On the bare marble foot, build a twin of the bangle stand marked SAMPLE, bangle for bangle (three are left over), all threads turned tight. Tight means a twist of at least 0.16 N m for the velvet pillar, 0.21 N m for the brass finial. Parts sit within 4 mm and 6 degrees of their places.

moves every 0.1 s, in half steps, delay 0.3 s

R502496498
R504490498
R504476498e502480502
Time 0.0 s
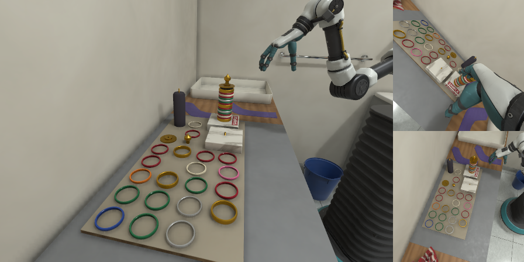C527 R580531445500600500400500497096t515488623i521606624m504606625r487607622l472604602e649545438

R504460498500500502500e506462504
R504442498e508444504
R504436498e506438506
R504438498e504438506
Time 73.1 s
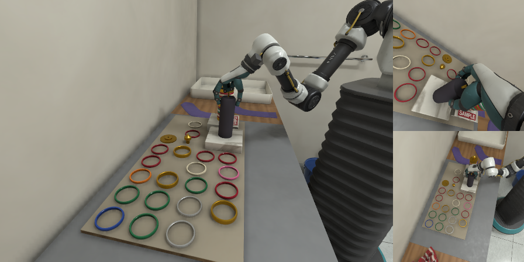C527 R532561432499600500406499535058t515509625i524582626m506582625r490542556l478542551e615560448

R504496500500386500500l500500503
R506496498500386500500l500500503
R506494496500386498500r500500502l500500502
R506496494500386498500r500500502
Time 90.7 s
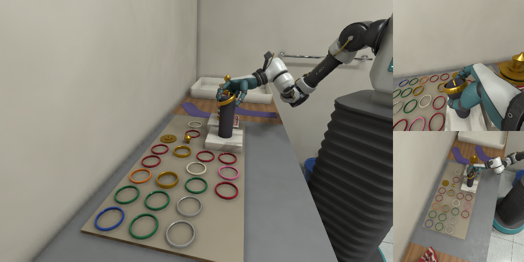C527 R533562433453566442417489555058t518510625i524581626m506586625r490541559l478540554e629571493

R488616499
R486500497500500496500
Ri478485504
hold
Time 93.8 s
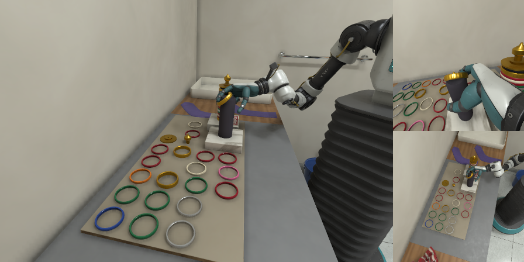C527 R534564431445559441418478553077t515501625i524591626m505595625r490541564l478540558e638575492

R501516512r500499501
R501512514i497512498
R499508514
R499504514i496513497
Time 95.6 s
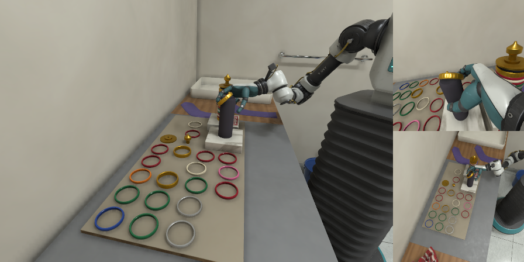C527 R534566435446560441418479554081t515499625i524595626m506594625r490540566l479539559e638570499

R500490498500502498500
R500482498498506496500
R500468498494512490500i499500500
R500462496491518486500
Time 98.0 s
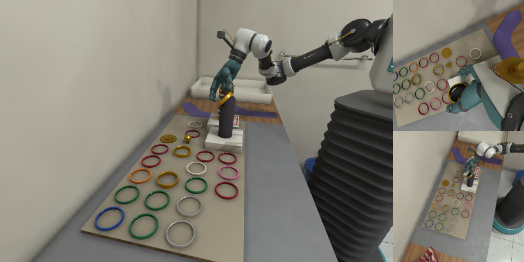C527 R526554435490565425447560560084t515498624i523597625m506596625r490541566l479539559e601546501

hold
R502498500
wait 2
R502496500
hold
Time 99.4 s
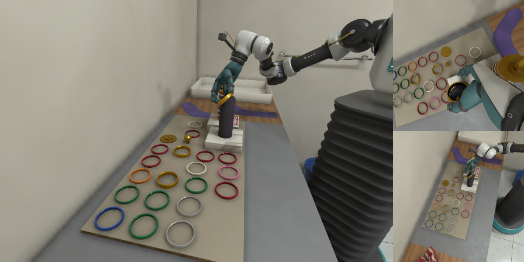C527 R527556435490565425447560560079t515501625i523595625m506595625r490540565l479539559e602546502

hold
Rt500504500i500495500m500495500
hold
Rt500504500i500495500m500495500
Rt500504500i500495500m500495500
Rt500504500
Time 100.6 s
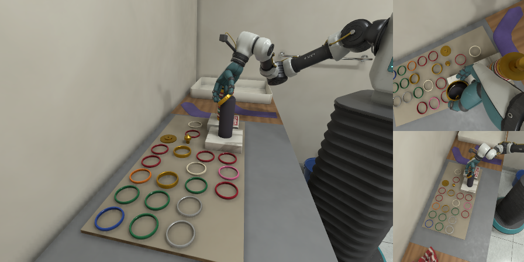C527 R528556434490565425447560560064t515507625i523585625m506587625r490540566l479539559e603547502

R502498498t500505500r500500497
Ri500498500m500495499
Rr500501498l500501498
hold
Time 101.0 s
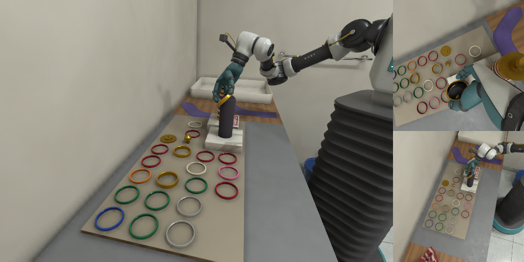C527 R528556435490565425447560560061t515508624i523582625m506586626r490540561l479540555e603547502

hold
R502496498i500501500m500496500
R500492498t499504500l500499501
R498488500r499500501
R494482500
R490478504t500503500l500500501
R490472502500500502500t501503500r500500501
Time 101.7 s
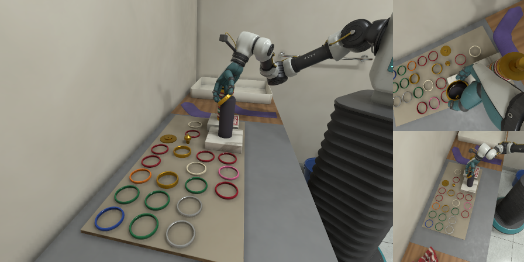C527 R528556435490565425447560560061t515508625i523581625m506586625r491541560l479541554e603546502

R498468500507500514500
R510464494513500527500
R517464489518500537500l501500501
R519464489518500539500
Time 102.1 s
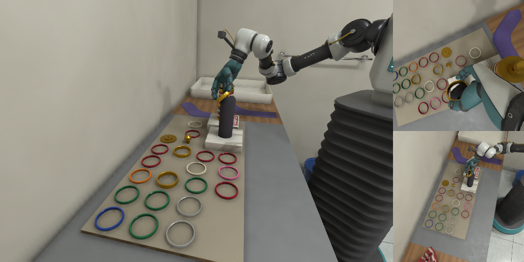C527 R526553435490565425447560560061t515507624i523582625m506586626r490541561l478540555e601545501

R517468489518500539500
R517472489518500539500
R517482489518500539500
R517490489518500539500
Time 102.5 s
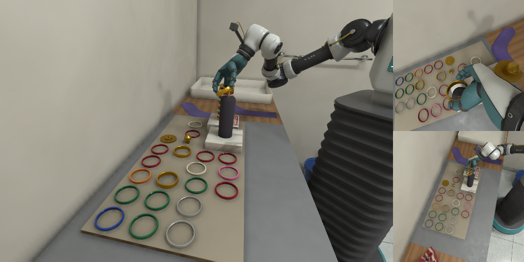C527 R528547435476569431437542565062t515507624i523582625m506586626r490541561l479540556e603550499

R517498489516500539500
R517502489516500539500
R517506489518502539500
R518508491518502537500
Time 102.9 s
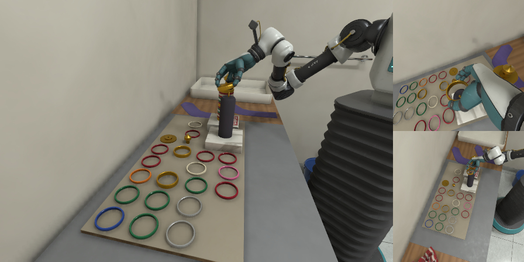C527 R530544434459568439429518568062t515507624i523582625m506586626r490541561l479540556e608563488

R514506493511502525500
hold
hold
hold
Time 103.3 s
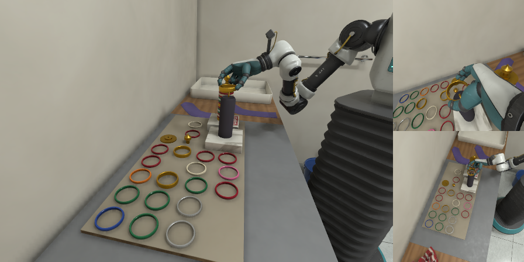C527 R532545432443562446428493569062t515507624i523582625m506586626r490541561l479540556e621576475

hold
hold
hold
hold
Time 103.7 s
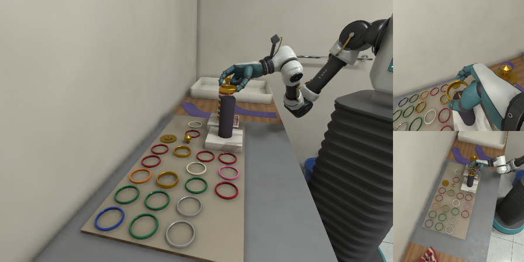C527 R533545433439560448429487569062t515507624i523582625m506586626r490541561l479540556e625577474

hold
hold
R504496496
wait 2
R502496498
hold
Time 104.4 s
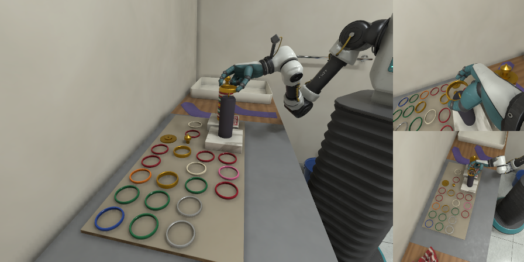C527 R533545432439560448429488569062t515507624i523582625m506586626r490541561l479540556e625578473

R502504498
R504514498
R506524498
R504524498
R504516498
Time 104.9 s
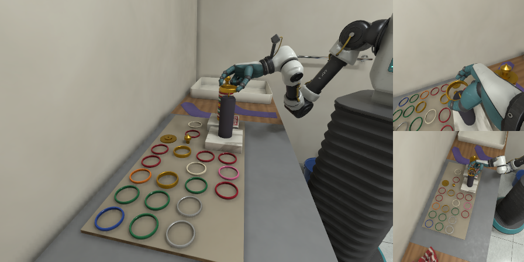C527 R533545432439559448429487569062t515507624i523582625m506586626r490541561l479540556e625578474

hold
R502498498
hold
hold
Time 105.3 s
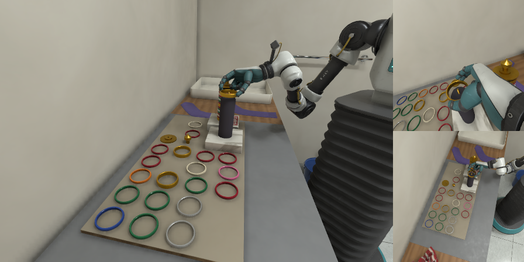C527 R534550432439560448429487569062t515507624i523582625m506586626r490541561l479540556e629579475

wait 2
R502500498
R502506498
R502510498
R502512498
R502510498
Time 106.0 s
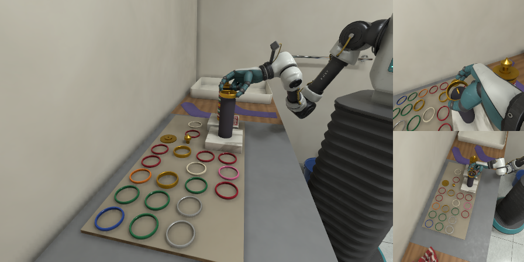C527 R533550432439559448429487569062t515507624i523582625m506586626r490541561l479540556e629579475

R502512498
R502510498
R502510498
R502508498
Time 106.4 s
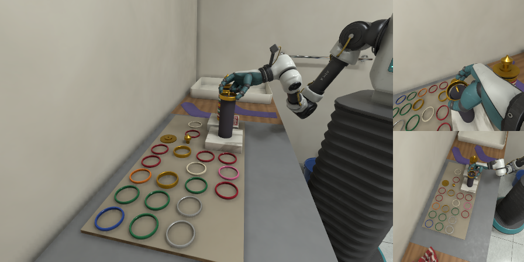C527 R533553432439559448429487569062t515507624i523582625m506586626r490541561l479540556e632580475

R502510498
R502510498
R502512498
R502510498
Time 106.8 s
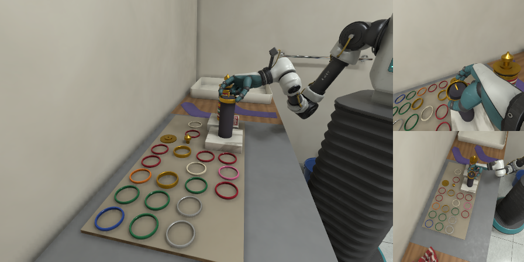C527 R533555432439559448429488569062t515507624i523582625m506586626r490541561l479540556e633580476

R502510500
R502510500
R502510498
R502510498
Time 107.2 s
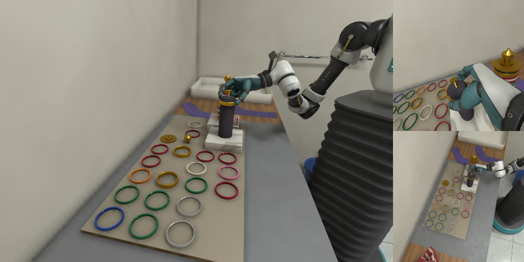C527 R533558432439560448429488569062t515507624i523582625m506586626r490541561l479540556e635580476

R502510498
R502510498
R502506498
R502502498
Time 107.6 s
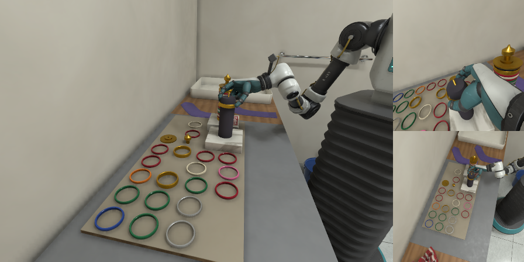C527 R533560432439559448429487569062t515507624i523583625m506586626r490541561l479540556e636580476

hold
hold
R502516498
R502536498
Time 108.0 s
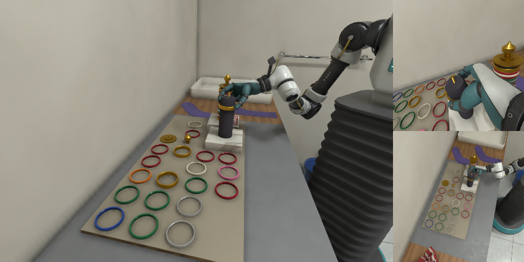C527 R533562432439559448429488569062t515507624i523583625m506586626r490541561l479540556e637581477

R502558498
R502564498
R502570498
R502570498
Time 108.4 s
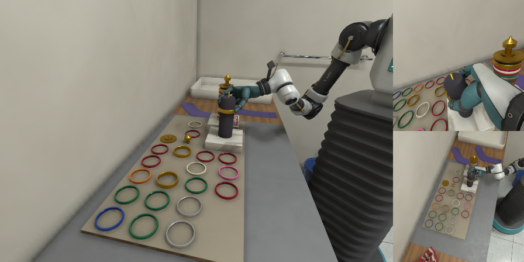C527 R533567432439560448429488569062t515507624i523583625m506586626r490541561l479540556e639581477

R502568500
R502564498
R502552498
R502542498
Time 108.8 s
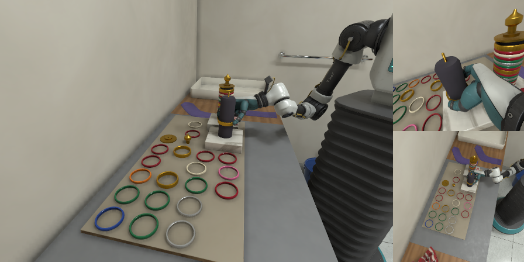C527 R533580432439560448429487569062t515507624i523583625m506586626r490541561l479540556e646582477

R500526500
R502518500t499503500m500498500
R502508498t500501500m500499500
Rt500499500i500501500m500501500
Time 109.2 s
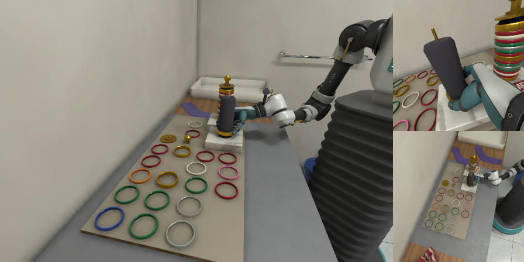C527 R533590432439560448429488569062t515507624i523583625m506586626r490541561l479540556e650582476

Rt500497500i500504500m500503500
Rt500495500i500506500m500505500
Rt500495500i500508500m500506500r500500502l500500502
Ri500506500m500504500
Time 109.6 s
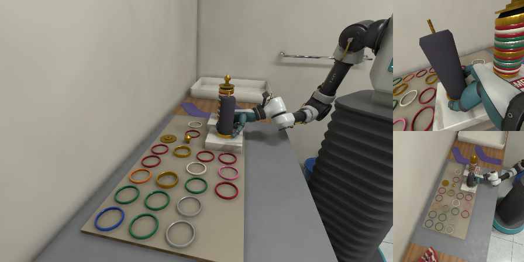C527 R533592432439559448429487569064t515506624i523583625m506587626r490541561l479540556e650582476

Rr500500502l500499502
Rr500500502
Rl500500501
Rl500500501
Rr500499501
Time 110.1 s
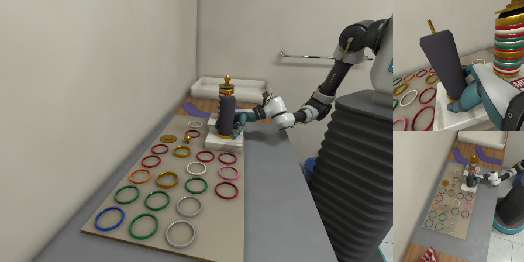C527 R533592432439559448429488569076t515501624i523592625m506593626r490541564l479539558e650582476

hold
Rr500499501
hold
hold
R500498500
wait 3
R517482513502496500500t500501500
R537466526502494500500t500505500i500498500m500498499r500500499
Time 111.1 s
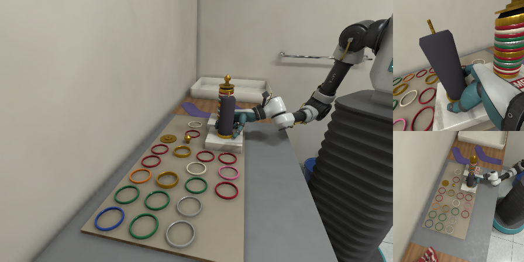C527 R533592432439559448429488569077t515501624i523592625m506593626r490540566l478539559e650582476

R564452539502488498500t500501500i501500500m500500499r500501500
R582446534502484498500t500505500i500497500m500498499
R597446513502476498500t500499500i500501500m500500501r500500501
R599452487502468498500i500501500m500500501
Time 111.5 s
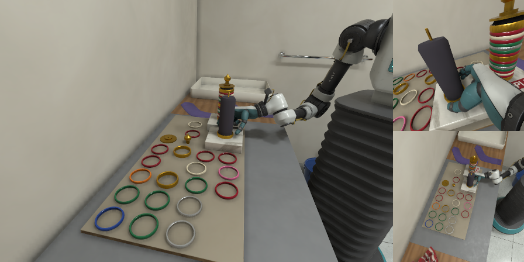C527 R539587437441560446426487566073t515504624i524591625m506591625r490540565l478539559e653579486

R586462456504462496500i500501500
R563468433504458496500
R530474414504460496500t500499500
R505474404504458496500
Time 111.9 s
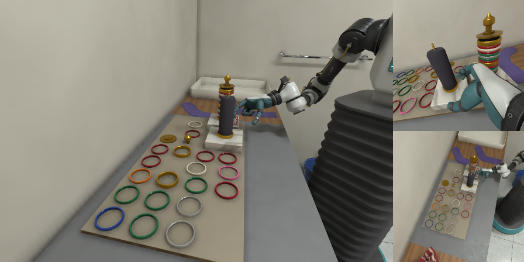C527 R557579437453562437415488551074t515503624i524592625m506592626r490540566l478539559e660568506

R479474395506458496500
R463474392506456498500
R447474390506458498500
R437476393506460498500
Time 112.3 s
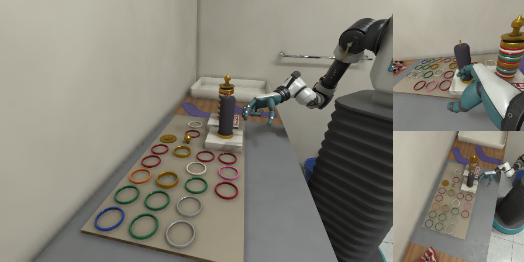C527 R562575422470564430405489530074t515502624i524591625m506592626r490540566l478539559e661575495

R429478393506464498500
R425482396506466500500
R425490398504466500500
R423496400504468500500
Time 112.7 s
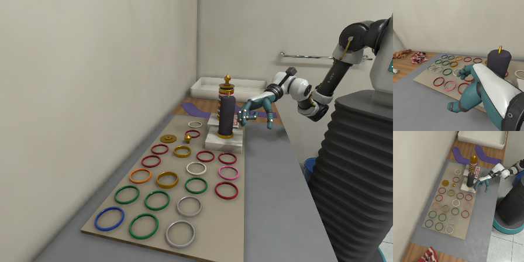C527 R553571402490567427401489504074t515502624i524591625m506592626r490540566l478539559e645583474

R425510404504470500500
R427522403504470500500
R433542407504472500500
R442558415504474500500
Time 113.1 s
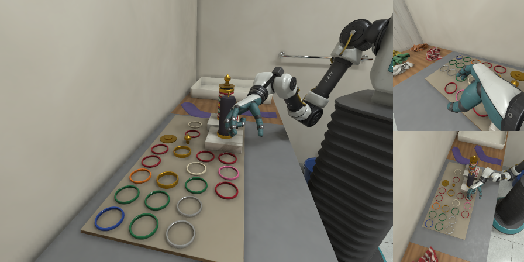C527 R539570383506569428402490482074t515502624i524591625m506592626r490540566l478539559e626580454

R457580430504478502500
R470592449504482502500
R483594471504488502500
R489578487502492500500
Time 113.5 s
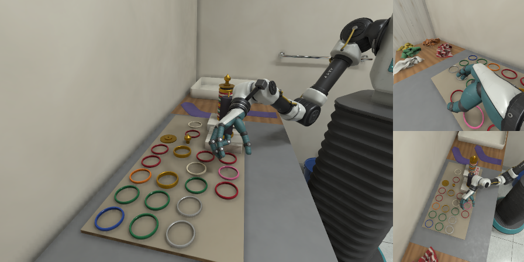C527 R528578366520571432407491463074t515502624i524591625m506592626r490540566l478539559e613573439

R496550496
hold
hold
hold
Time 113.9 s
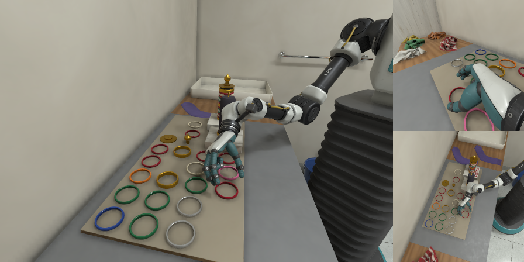C527 R525594360525572435411491455074t515502624i524591625m506592626r490540566l478539559e608568434

hold
hold
hold
R504496500
hold
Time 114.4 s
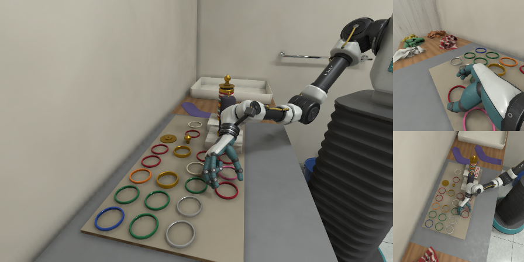C527 R525596360525572435411491455074t515502624i524591625m506592626r490540566l478539559e608568434

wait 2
R504510500
R504522502
R504532502
R502532500t500505500i500495500m500495500
R502530500
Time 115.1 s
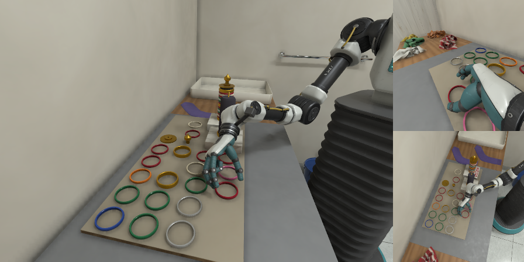C527 R525596360525572435411491455074t515502624i524591625m506592626r490540566l478539559e608568434

R502526500i500495500
R504520500t499505500i500496500m500495500
hold
Rt496502500i500500499m499500500
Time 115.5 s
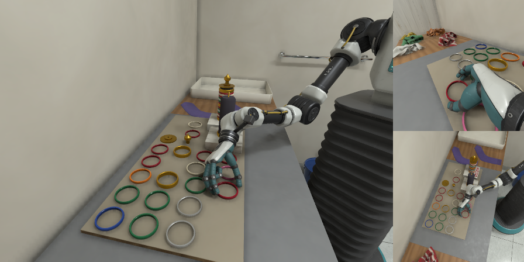C527 R525602361525572435411491455069t516504624i524588625m506588626r490540566l478539559e608568434

Rt496505500i500499500m499497499r500500498l501500499
Rr500500497l501500498
hold
Rt496506500i500499500r500500498l500501498
R506512496
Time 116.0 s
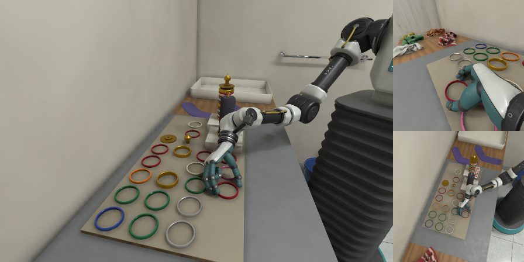C527 R525603361526572435411491455066t519504624i524584625m508587625r490540565l479539558e607568434

R506506496r500501498
R506498496
R506490496
R504480498500500502500
R504468498i500499500m499497500
R504450500t500503500r500500501
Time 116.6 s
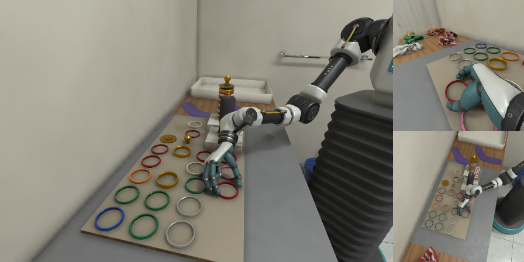C527 R525603361526572435411491455065t518505624i524583625m507587625r490541562l479540556e607568434

R504430500500504500500
R502406496500506500500l500499500
R500386492500510500500
R500374490500512502500
